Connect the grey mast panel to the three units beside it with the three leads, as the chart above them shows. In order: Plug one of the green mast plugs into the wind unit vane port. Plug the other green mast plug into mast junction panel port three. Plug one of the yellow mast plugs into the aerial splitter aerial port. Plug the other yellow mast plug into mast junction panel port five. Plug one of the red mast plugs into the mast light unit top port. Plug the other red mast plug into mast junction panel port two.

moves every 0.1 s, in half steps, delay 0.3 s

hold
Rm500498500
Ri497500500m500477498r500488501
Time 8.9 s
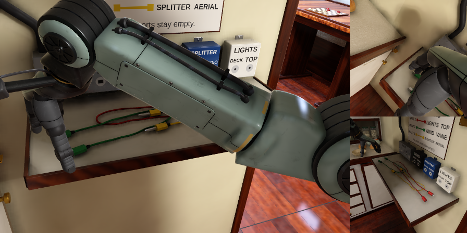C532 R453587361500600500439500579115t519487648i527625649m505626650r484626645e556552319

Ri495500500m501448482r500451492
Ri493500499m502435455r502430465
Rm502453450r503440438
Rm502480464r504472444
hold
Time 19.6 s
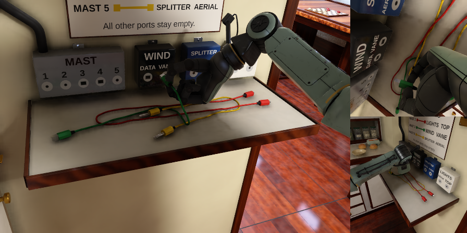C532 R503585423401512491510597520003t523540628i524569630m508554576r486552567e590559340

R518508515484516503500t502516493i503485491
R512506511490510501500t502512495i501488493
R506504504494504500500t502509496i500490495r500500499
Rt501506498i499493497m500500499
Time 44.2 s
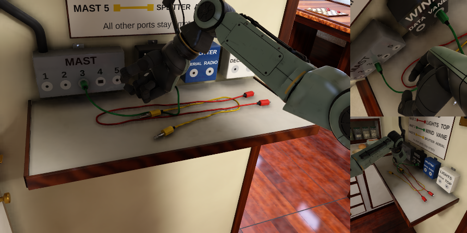C532 R478583412416541464508575565012t522535629i523578630m508552590r486548580e577555343

R527506491525476492500
R527512491523474494500
R525514492523474494500
R525514494525476494500
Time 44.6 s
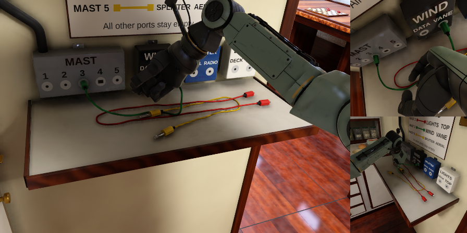C532 R484585410427553458498561579012t522535629i523578630m508552590r486548580e580556340

R525514492525476494500
R525514492525476494500
R527512491525476494500
R527514491523474492500
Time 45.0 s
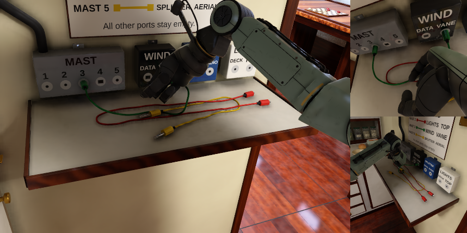C532 R491589408440567456483543589012t522535629i523578630m508552590r486548580e583558337

R525514492523474492500
R524514490525476494500
R526514489525476494500
R526514489525476494500
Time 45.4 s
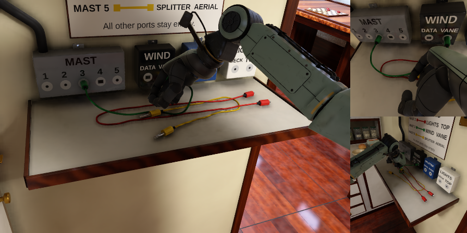C532 R497593406452578459467527590012t522535629i523578630m508552590r486548580e586560334

R526516489525476494500
R526516489523474494500
R527514491523476492500
R522514490521478493500
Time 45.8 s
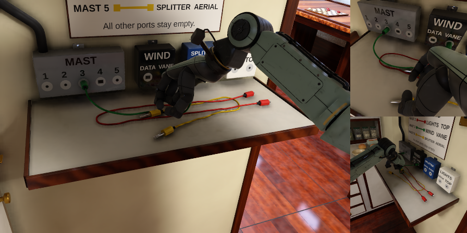C532 R503596404462586467453513587012t522535629i523578630m508552590r486548580e590562329

R518512492520480495500
R513508494514486497500
R509506495508492497500
hold
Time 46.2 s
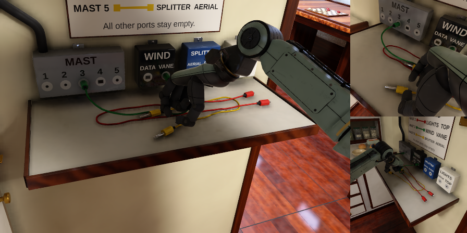C532 R509600402472593477438501578012t522535629i523578630m508552590r486548580e593563324

hold
hold
R494504500500496500500
R486510503500492500500
R480520503498490501500
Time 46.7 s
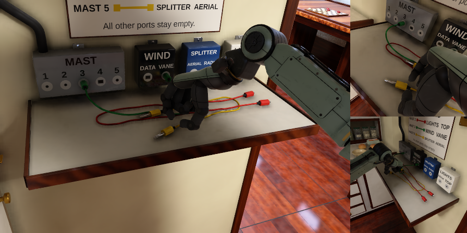C532 R509600402473594478436500577012t522535629i523578630m508552590r486548580e594563323

R480528503498490501500
R488530502500494500500
R496526499
R499518498
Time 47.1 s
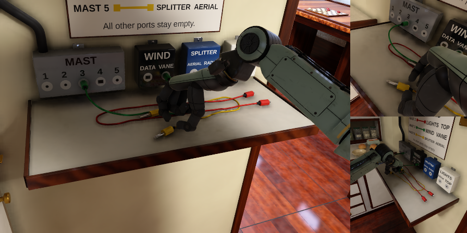C532 R506603402475594476431500573012t522535629i523578630m508552590r486548580e592563327

R500510500
hold
hold
Rt499502500i500497500
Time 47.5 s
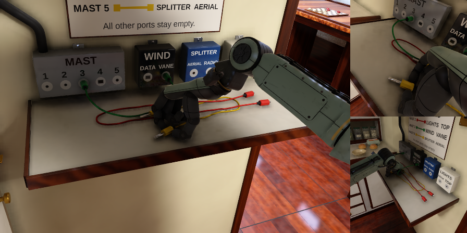C532 R505608402475594476430500572012t522535629i523578630m508552590r486548580e591562327

Rt500504500i501495500
hold
Ri501495500
Rt499502500i500495500
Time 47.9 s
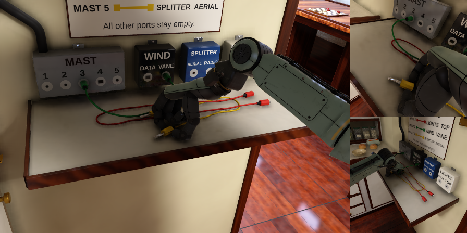C532 R505608403475594476430500572010t523535628i523577630m508552590r486548580e591563327

Ri500495500
Rt499498500i499500500
Rt500504498i501495497m500500498r500500498
Rt501511495i502489494m500499496r500500496
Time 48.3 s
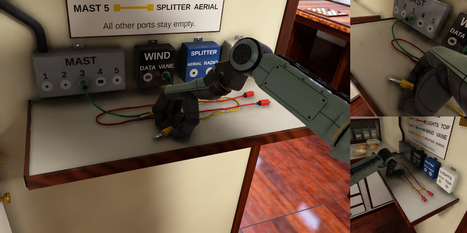C532 R505608403475594476430500572005t523538628i524571631m508552590r486548580e591563327

Rt501516493i503485492
Rm500500496r500500496
Rt502516493i503485492m500500496r500500497
Rm500500496r500500497
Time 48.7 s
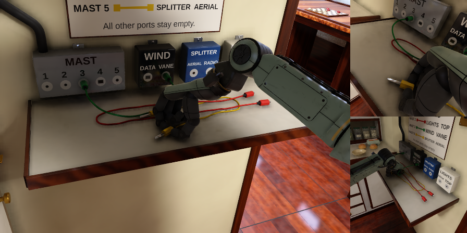C532 R505608403475594476430500572002t523539627i525569629m508552587r486548577e591563327

R500498500m500500496r500501497
R500492500m500500496r500501497
R500482500t501514494i502486493m500500496r500501497
R503474501500502500500t501510496i501490495m500500496r500501497
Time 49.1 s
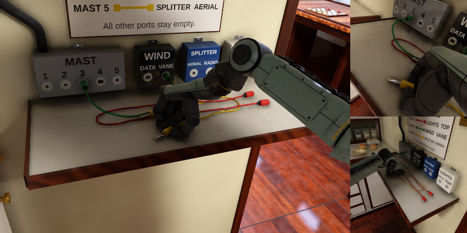C532 R505608403475594476430500572001t523540627i525569630m508552582r486548573e591563327

R506472504500508500500t500506498i501494497m500501497r500501497
R508474510500516500500t501506498
R511480513500526500500t501508498i502492497m500502499r500501498
R514486516499532498500t501509497i502491496r500501499
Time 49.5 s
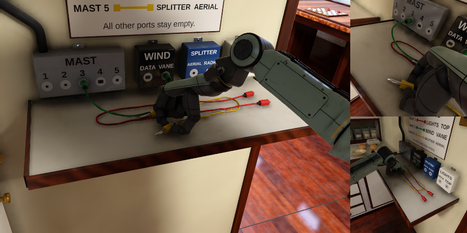C532 R506604403475594476431500573002t522540627i524569630m508552577r486550569e592563326

R517490518499534498500
R517490520500536500500t501511495i501489494
R517492520500538500500t502512495i502487493
R517492520500538500500t502514494i503485492
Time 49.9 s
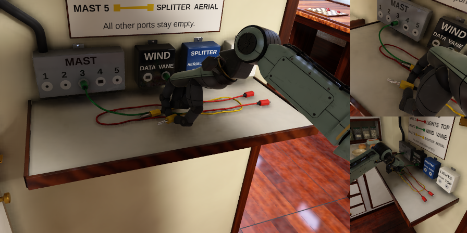C532 R508600406471594482448501585003t522540628i525569631m508554575r486551567e593563324

R517494520502536499500t502516493i503484491
R515492520501536497500t502518492i501483490
R515492518499536498500
R515492518500536500500i499483490
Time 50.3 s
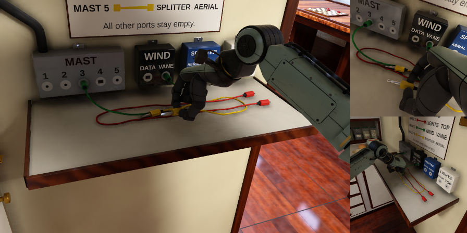C532 R512598411466594490474501597002t522540628i529568631m508554575r486551567e594564321

R517492520500538500500
R517492520499538498500
R515494518501536497500
R513496519501536497500
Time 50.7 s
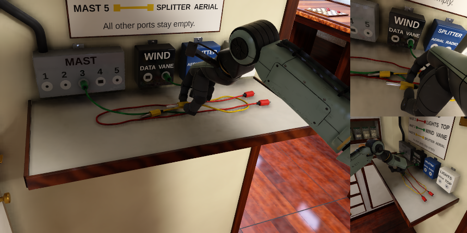C532 R515596416465594500502501600002t520540628i526568631m508554575r486551567e592564321

R515498520500536500500
R515498520500536500500
R515498518499538498500t504517492i503484491
R515498518499538498500t503514494i502486493
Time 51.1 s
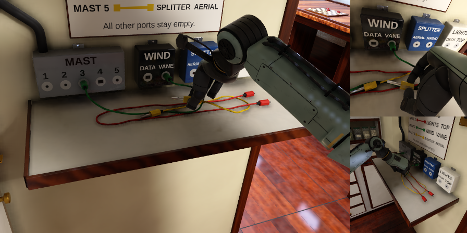C532 R519595421467594510531501595002t520540628i525568631m508554575r486551567e589563324

R515500520499536498500t504516493i503485491
R515500520499536498500t504517492i504483490
R513498519499536498500t504518491i504482489
R515500518499536498500
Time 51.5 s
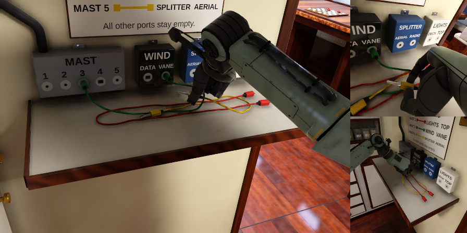C532 R523595425471594519557501582002t521540628i524568631m508554575r486551567e583561328

R515500520500536500500
R513498521500538500500
R513498521499538498500
R513500519499534498500
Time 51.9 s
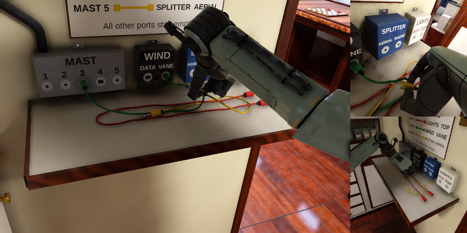C532 R526595430478594525577501564002t521540628i524568631m508554575r486551567e577558334

R514500516499530498500
R511498513500524500500t503517492i503484490
R506498511500516500500t503512495i503488494m500500499r500501499
R504498505499508498500t502509497i501491496
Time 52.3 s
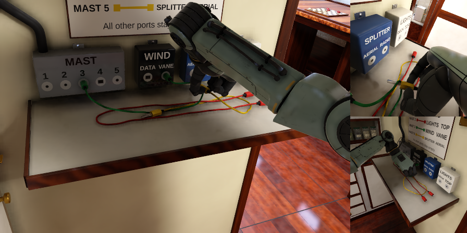C532 R530595434486594531592500540002t521540628i524568631m508554575r486551567e571553341

hold
Ri499491495m500500501
Rt503509496r500500501
hold
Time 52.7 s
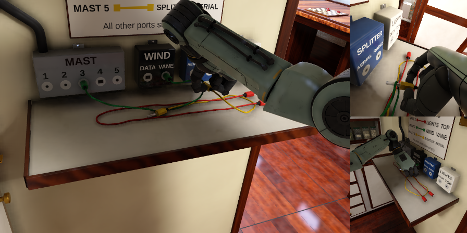C532 R531594436490594532595500530003t520540629i526568632m508554575r486552566e568551344

hold
hold
hold
R496500508500504500500
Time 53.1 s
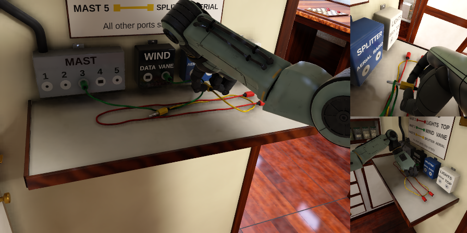C532 R531594436490594532595500530003t521539629i524568632m508554576r486552567e568551344

R492500520501508502500
R487500536501512502500
R485500543500514500500
R486498541500510500500t502511496i502490494
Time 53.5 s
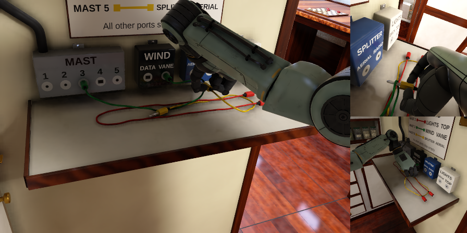C532 R531595437491594532596500528003t521539629i524568632m508554576r486552567e567549346

R489498531498506501500t502512495i502488493
R493498522t502511495i502489494
R493498517t502510496i502490495
R494500515i502491495
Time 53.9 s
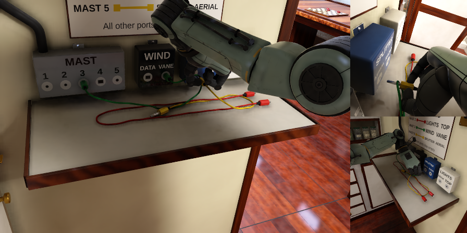C532 R528595447493594532598500520003t521540629i524568631m508554576r486552567e560541355

R496500512
R497500510
R498500507
R497500505i502490494
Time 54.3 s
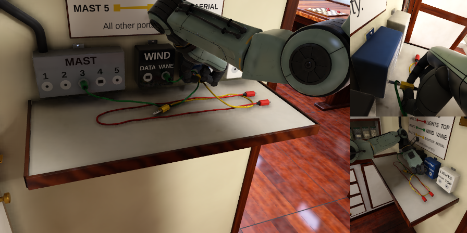C532 R526595450493594532598501520003t521540629i525568632m508554576r486552567e558538358

Rt503512495i502488493
R499500503t503514494i502486492
Rt504515493i503485491
R499500503503500501500t504519491i504482489
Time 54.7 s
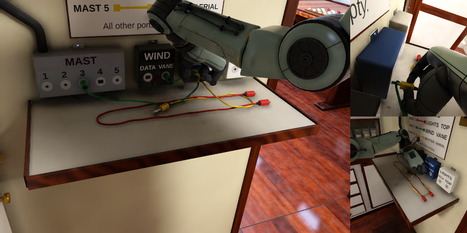C532 R526595451493594532598501520003t520540629i525568631m508554576r486552567e558538358

R501500502513500502500t505522489i505479487
R500500500525500504500i505479486
R499502498530500507500t505522488
R500500500528500507500t505521489i504480487
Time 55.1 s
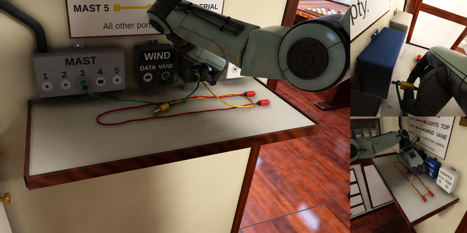C532 R526594451492594534598501520002t520540628i524568631m508554576r486552567e559539357

R498498501518500504500t504517492i503484491m500500499r500500499
R497498505506500500500t504515493i503485492
R494498513491500499500t505518491i503483490
R491498522482500496500t505520490i502481489
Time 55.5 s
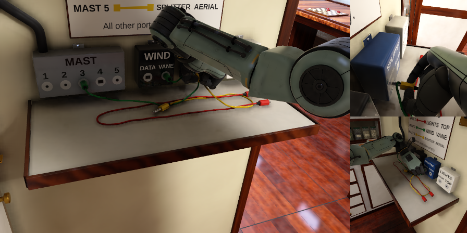C532 R526595451489584552598501520002t519540629i526568631m508554576r486552567e563546350

R493500522486500496500t506522488i504479487m500500501r500500501
R496502512t506523488
R494500513
R492500515
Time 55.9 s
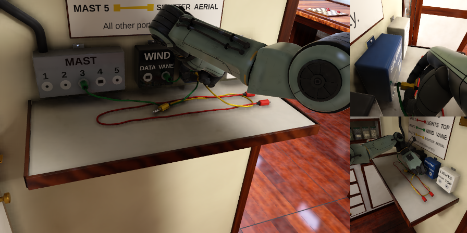C532 R525594453491588546598500520002t519540628i524568631m508554575r486552566e559541355

R491502518
R490502520
R491502518
R492502515
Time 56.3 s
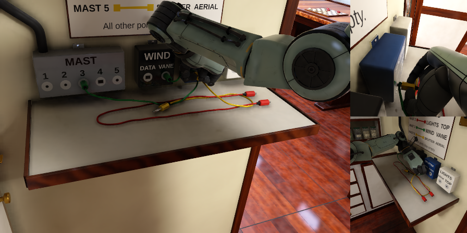C532 R525594454491589546598500520001t518541628i524568631m508554576r486552567e559540356

R491502518
R490502520
R489504523
hold
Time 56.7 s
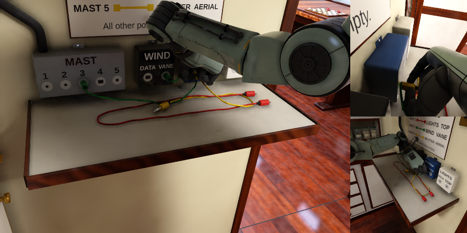C532 R524595455491588546598500519001t518541628i524568631m508554576r486552567e558538357

hold
R491504518510500503500
R492504513523500505500
R493504511532498506500
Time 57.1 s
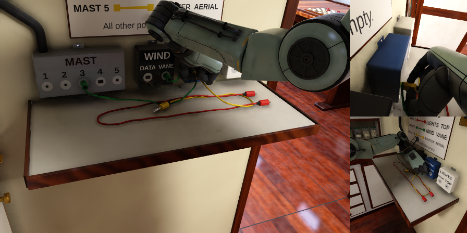C532 R524595456491588546598500519001t516541627i524568631m508554576r486552567e557538358

R494504508534498507500
R496504506537500509500
R496504506539500508500
R497504503534498506500
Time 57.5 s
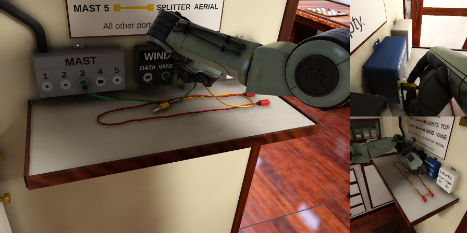C532 R524594457487578561598501520001t516541627i524568631m508554576r486552567e562545350

R497504503529498505500
R497502505518500504500
R496502506505500503500
R494500508491500499500
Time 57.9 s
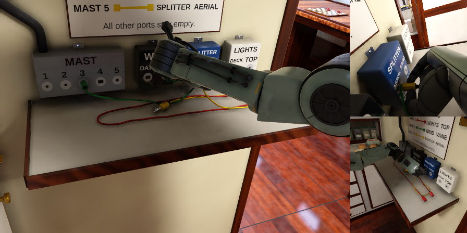C532 R524594457484559579598500520001t515541628i524568631m508554576r486552567e565549344

R495500510484500495500
R495500510490500495500
R493502511
R494502513501500496500
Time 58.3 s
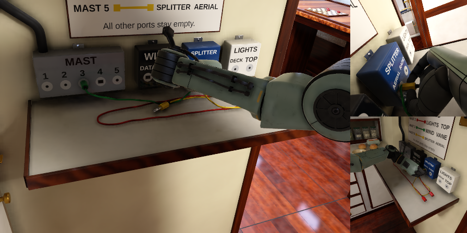C532 R524594457484561578598500520001t515541628i524568631m508554576r486552567e564548346

R492502515502500493500
R491502516504500492500
R489502518504500492500
R490502520502500493500
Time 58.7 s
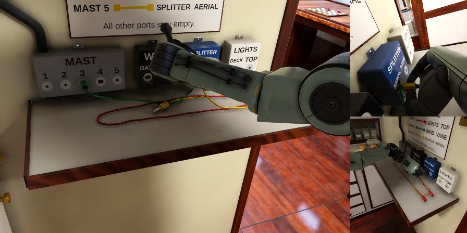C532 R524594457486562577598498520001t515541628i524568631m508554576r486552567e563547347

R489502523502498493500
R487502525504498492500
R486502526504500492500
R486502528502500493500
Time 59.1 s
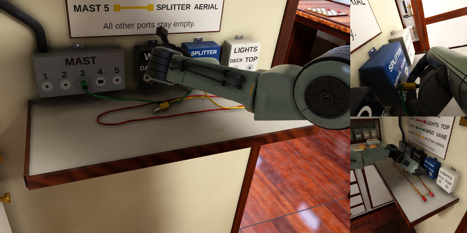C532 R524594457490561578598492519001t515541627i524568631m508554575r486552567e561546348

R485502530502498493500
R485502530
R485502530501500497500
hold
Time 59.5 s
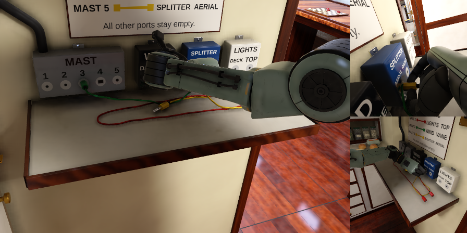C532 R524594458493560580597486519001t515542627i524568630m508554575r486552567e559544349

R485502530499498498500
hold
hold
R487502525
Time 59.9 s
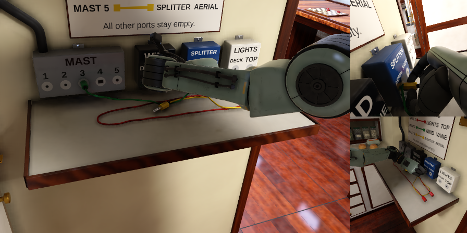C532 R524594458494559581597484519001t515542627i524568630m508555575r486552567e558543349

R490502520
R493502511
R497502503
R499502498
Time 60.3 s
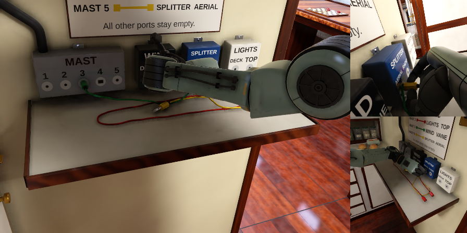C532 R524594458494559580597484519001t515542627i524568630m508555575r486552567e559544349

R501502496
R501502496
hold
hold
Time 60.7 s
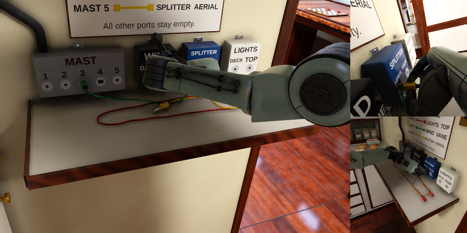C532 R524594457494559580597484520001t516541628i524568631m508554575r486552567e560546347

R503502495
R503502490
R505502484
R508502474
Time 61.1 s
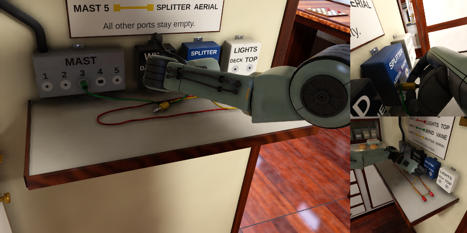C532 R524594457494560580597484520001t516541628i524568631m508554575r486552567e560546347

R514502461i505478486
R517502452
R516500452496502499500
R513498458489504498500t506522488i505479486
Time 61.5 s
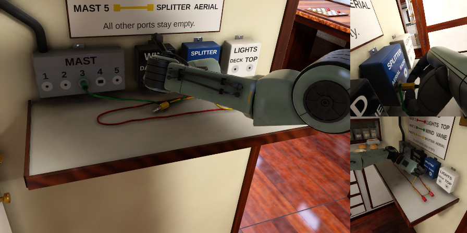C532 R525594455494560580597484520002t519540629i524568632m508554576r486552567e563549343

R509498463477504493500t506523488i505478486
R505498465468506492500t506524487i505478485
R504496463464508493500
R504496463463506491500
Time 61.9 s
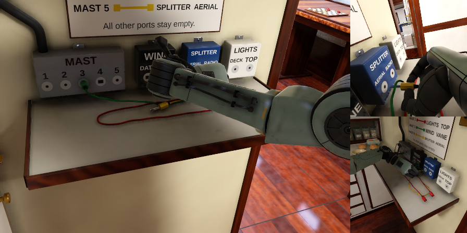C532 R528594444496565576597484519002t519540629i524568632m508554576r486552567e567553338

R504496463463506491500
R503496465464508493500
R504498473468506494500
R502498482477504495500
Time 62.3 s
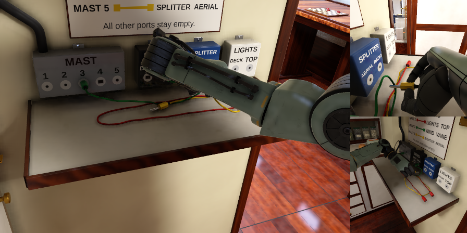C532 R529594435503583556597483520002t519540629i524568631m508554576r486552567e565551339

R501498489
R501500496496502499500t505520490i504481489m500500499r500500499
Rt504516492i503485491m500501498r500500498
Rt504512495i502488494
